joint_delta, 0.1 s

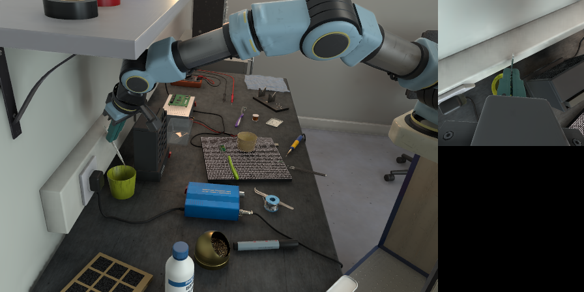R joints 19 66 -35 59 7 41 42, 748 -652 167, 3 -53 -84, -97 -22 11, 1. Torso joints 689. Camera 1099 95 616, -60 -62 -50, -75 66 8

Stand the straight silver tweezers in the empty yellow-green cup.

R478513468506505509566499
